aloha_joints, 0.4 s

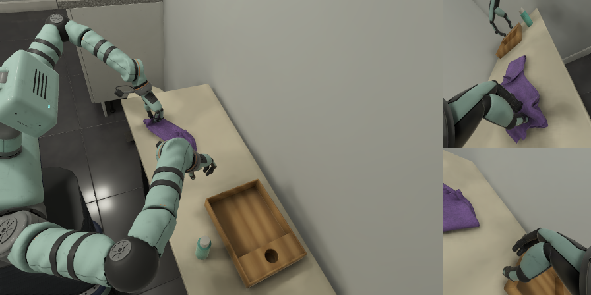R joints 136 72 -103 113 -118 69 -134, 590 -141 921, 0 0 -100, 98 18 0, 32, tips 13 17 104, 18 62 105, 3 62 105. L joints 112 88 -91 118 114 -46 9, 539 186 844, 2 -1 -100, -58 82 -2, 2, tips 12 -26 105, 19 -40 105, 6 -42 106. Torso joints 92. Base. Camera 352 -586 1690, 35 52 -78, 91 -40 14
[1.953, 1.532, -1.589, 2.068, 1.992, -0.799, 0.158, 0.03, 0.012, -0.026, 0.105, 0.019, -0.040, 0.105, 0.006, -0.042, 0.106, 2.381, 1.253, -1.797, 1.971, -2.055, 1.198, -2.334, 0.40, 0.013, 0.017, 0.104, 0.018, 0.062, 0.105, 0.003, 0.062, 0.105, 0.092, 0.000, 0.000, 0.000]

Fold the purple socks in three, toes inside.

[2.121, 1.368, -1.593, 1.923, 2.140, -1.068, 0.233, 0.00, 0.015, -0.052, 0.095, 0.015, -0.025, 0.098, 0.004, -0.033, 0.101, 2.373, 1.252, -1.798, 1.970, -2.057, 1.192, -2.332, 0.40, 0.013, 0.017, 0.104, 0.018, 0.062, 0.106, 0.003, 0.063, 0.105, 0.094, 0.000, 0.000, 0.000]
